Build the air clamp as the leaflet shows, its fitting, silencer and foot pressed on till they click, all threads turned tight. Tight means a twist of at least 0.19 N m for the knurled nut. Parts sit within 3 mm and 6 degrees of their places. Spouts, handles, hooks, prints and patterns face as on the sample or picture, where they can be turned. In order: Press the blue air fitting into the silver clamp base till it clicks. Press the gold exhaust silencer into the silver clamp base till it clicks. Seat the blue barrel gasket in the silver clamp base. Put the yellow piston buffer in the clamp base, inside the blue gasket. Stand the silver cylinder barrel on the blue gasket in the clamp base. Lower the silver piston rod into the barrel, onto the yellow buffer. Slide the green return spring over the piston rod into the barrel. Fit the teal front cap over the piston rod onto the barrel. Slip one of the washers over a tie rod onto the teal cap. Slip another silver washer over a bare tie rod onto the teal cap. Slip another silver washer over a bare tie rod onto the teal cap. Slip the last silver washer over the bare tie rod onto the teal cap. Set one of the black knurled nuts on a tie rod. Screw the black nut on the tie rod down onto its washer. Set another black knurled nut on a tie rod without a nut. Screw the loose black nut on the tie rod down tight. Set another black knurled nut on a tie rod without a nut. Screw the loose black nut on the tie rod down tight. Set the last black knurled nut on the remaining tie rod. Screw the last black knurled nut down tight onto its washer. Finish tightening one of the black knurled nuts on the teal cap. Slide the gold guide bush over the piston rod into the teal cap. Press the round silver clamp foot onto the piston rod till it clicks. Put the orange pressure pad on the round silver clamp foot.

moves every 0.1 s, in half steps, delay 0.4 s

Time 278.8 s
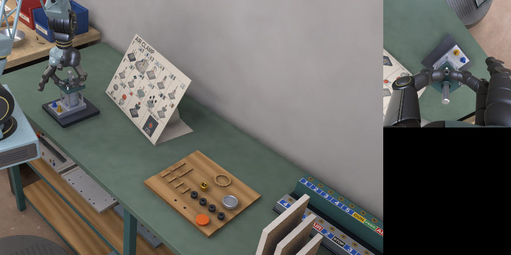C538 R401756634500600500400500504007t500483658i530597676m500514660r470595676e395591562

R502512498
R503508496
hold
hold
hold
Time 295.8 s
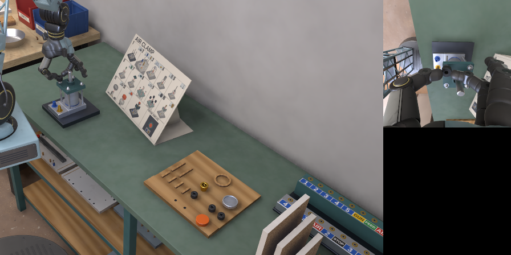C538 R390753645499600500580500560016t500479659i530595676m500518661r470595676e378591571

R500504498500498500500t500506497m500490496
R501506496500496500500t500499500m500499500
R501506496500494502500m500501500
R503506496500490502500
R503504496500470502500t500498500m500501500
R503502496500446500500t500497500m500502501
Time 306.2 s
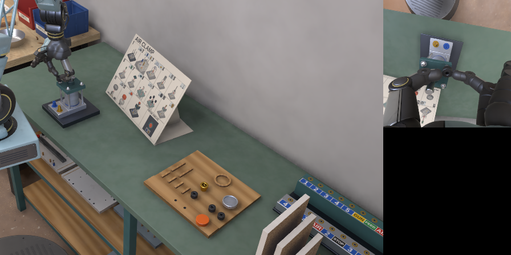C538 R390754645500600500422500563019t500478658i530625657m500520660r470623658e389592569

R504502499500596500500t500503499i500495504m500494498
R505500497500600500500i500496504m500494498
R505500497500600500500t500504499i500495504m500493498r500496503
R505502497500602500500t500504498m500492497r500496503
R505502497500602500500i500498501m500491496r500496503
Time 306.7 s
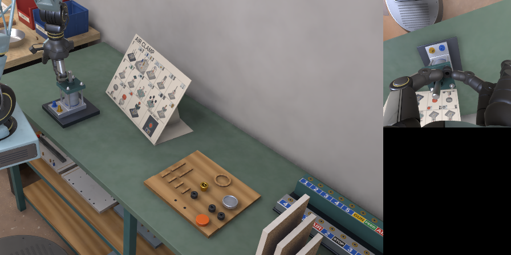C538 R390754645499600500463500593017t500479657i530621660m500519660r470620661e386592570

R505502497500600500500t500505498i500497502r500496503
R505502497500598500500t500505497i500497502m500490495
R505502495500588500500t500506497i500496503m500489495r500497502
R505502495500554500500t500507497i500496503r500497502
R505502495500520500500t500507496m500488494r500497502
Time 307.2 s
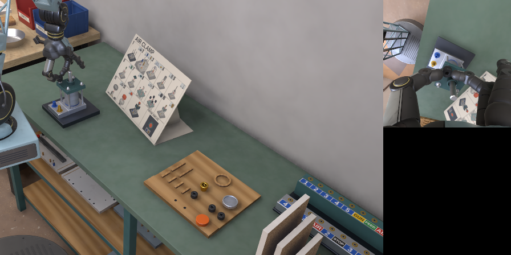C538 R390754645499600500550500587017t500479658i530615664m500519660r470615665e380592571

Rt500508496i500497502m500487494r500497502
hold
Ri500498501m500486493r500497502
Rt500504498i500499500m500493497r500499500
R503502495500496500500t500500499i500501499m500500499r500501499
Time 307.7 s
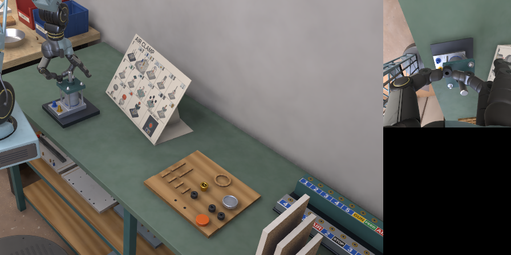C538 R390754645500600500586500551017t500479658i530610668m500519660r470610668e376591572

R503502495500478500500t500499500m500501500
R505502495500452502500
R505502497500426502500t500498500m500501500
R502502498502410500500t500498500m500502500
R502502500502400500500
R502502498500398500500
R505502497500398502500i500505497r500505497
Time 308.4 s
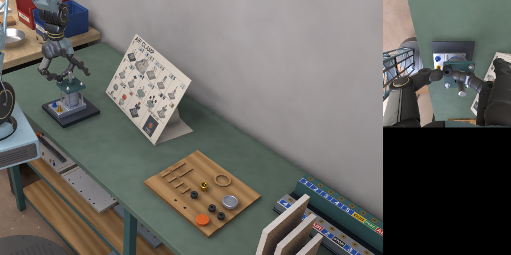C538 R390754645499600500573501569018t500479658i530609668m500520660r470609668e377591571

R502500498500400502500i500510493r500509494e514514530
R502500498502400500500i500510493m500499500r500510493
R502500498502400500500i500508494r500508494
R503502496500400500500i500505495r500506495
R505502497500418500500i500504497r500504496
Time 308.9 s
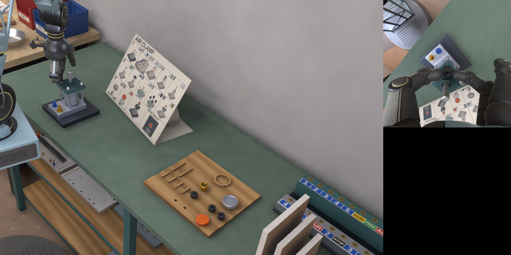C538 R390754645499600500493500600022t500477658i530612667m500522660r470612667e383592570

R502500498500454502500i500503497r500503497
R502500498
hold
hold
R503500496500502500500t500501500i500501499m500498500
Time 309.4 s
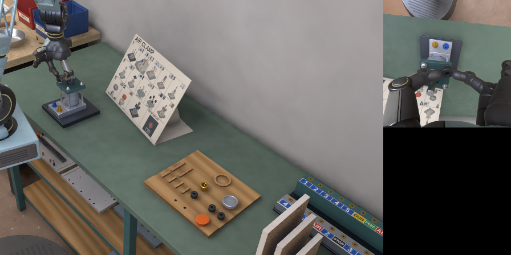C538 R390754645500600500423500564021t500477658i530623658m500521660r470623659e388592569

R503500496500508500500t500505500m500495500
R503500496500532500500m500495500
R503502496500558500500t500499500m500499499
R502502498500580500500t500501499i500498502m500495497r500499502
R504502499500594500500i500496503r500496504
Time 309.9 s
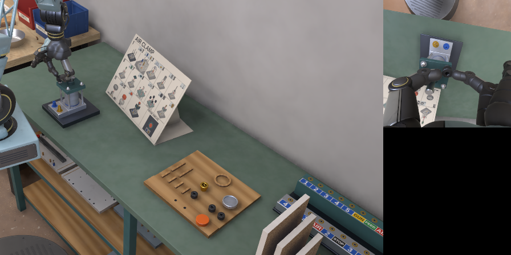C538 R390754645500600499422500563020t500477658i530624657m500521660r470624657e389592569

R505502497500600500500t500502499i500496504m500494498r500495504
R505502497500602500500t500503499i500495504r500494505
R505502497500602500500t500503498i500495504m500493497
R505502497500600500500i500494505m500492497r500495503
R505502497500600500500t500504498i500495504m500491497r500495503
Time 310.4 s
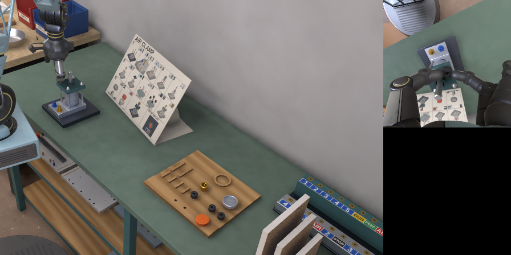C538 R390754645500600500473500596017t500479658i530622659m500519660r470622659e385592570

R505500495500600502500i500495504m500491496r500496503
R505500495500596500500t500505498i500496503m500490496r500497502
R503502495500568500500t500506497i500496502m500489495r500497502
R503502495500532500500t500507496i500497502m500488494r500497502
Ri500497502m500487494r500498502
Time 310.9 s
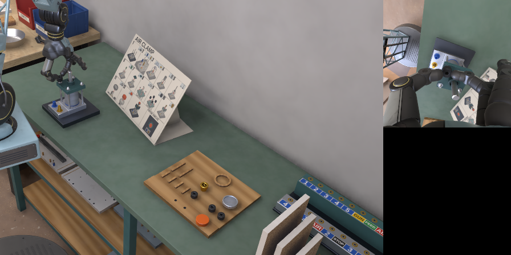C538 R390754645500600500559500581017t500479658i530615665m500519660r470614665e379592571

Rt500508496r500497502
Ri500497502m500486493r500497502
Rt500506497i500499501m500490496r500499501
R503502495500496500500t500501499i500501500m500498499r500502499
R503502495500486500500t500499500i500502499m500501500
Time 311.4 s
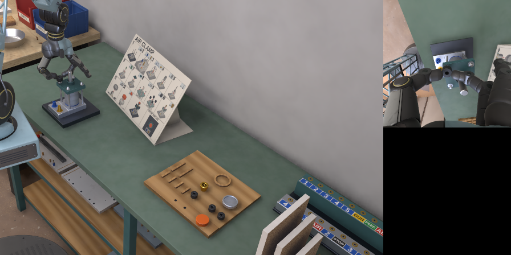C538 R390754645499600500586500551017t500479658i530610668m500519660r470610668e376592572

R503502495500462500500i500501499
R503502496500436502500t500498500m500501500
R504502499500416502500t500498500m500502500
R504504499502404500500t500498500
R502502498502400500500
R502500498500398500500i500506496r500506496
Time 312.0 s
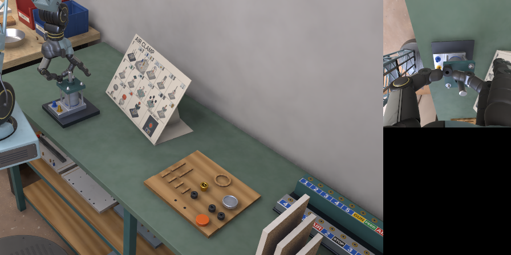C538 R390754645500600500576500565018t500478658i530610669m500520660r470610668e377592571

R502500498500398500500i500509494r500509494
R502502498500400502500i500510492r500510492
R502502498500400502500i500508493r500508493
R504500499500400500500i500505496r500506495
R505500497502406500500
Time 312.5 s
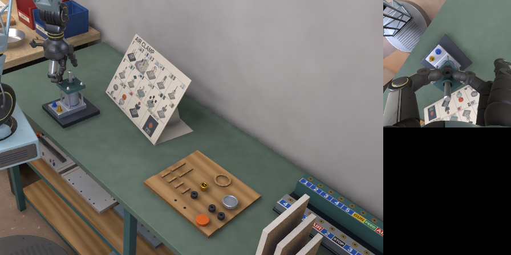C538 R390754645500600500500500600022t500477658i530613666m500522660r470613666e382592570

R503500496502438502500i500506495r500502498
Ri500505496m500499500
Rr500501499
Rr500504496
hold
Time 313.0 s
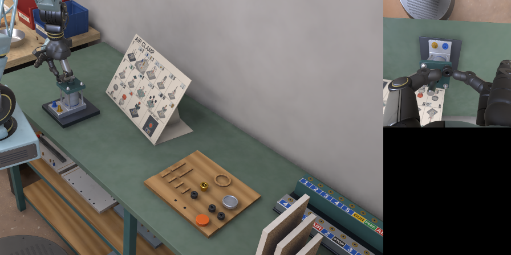C538 R390754645500600500425500566022t500476658i530621660m500522660r470624657e389592569

R503502496500502500500t500503500m500496500r500503497
Rt500505500m500495500
R503500496500518500500m500499500
R505500497500544500500t500500499i500501499m500497498r500503497
R503502496500572500500t500501498i500499500m500494497r500501499e475510544
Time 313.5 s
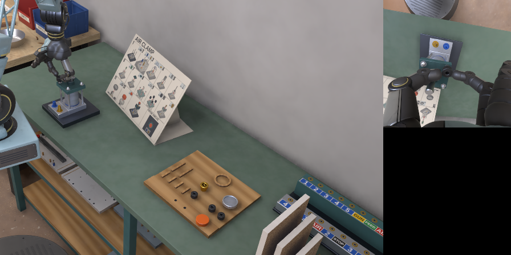C538 R390754645500600500422500563021t500476658i530623658m500521660r470622659e390592569

R502502498500590500500t500501498i500498501m500493497r500500499
R502502498500598502500i500499501m500494498r500500499
R505502497500600502500t500503499i500501499m500494498r500501499
R505502495500600500500i500502498r500502498
R505502497498600500500t500504499m500493497r500502498
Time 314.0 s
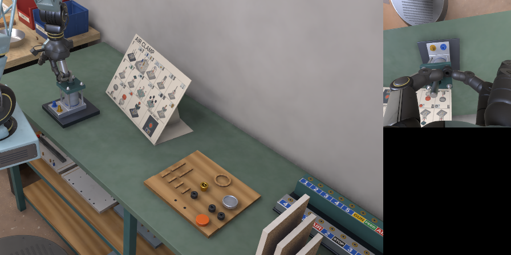C538 R390754645500600500449500586017t500479657i530621661m500520660r470620661e387592569

R503502496500602500500t500504498i500497502m500492496r500502498
R505502497500600500500i500494504m500491496r500502498
R503502496500598500500t500505498i500493505m500490496
R503502496500586502500t500506497i500494504m500489495r500503497
R503502496500552500500i500496503r500504497
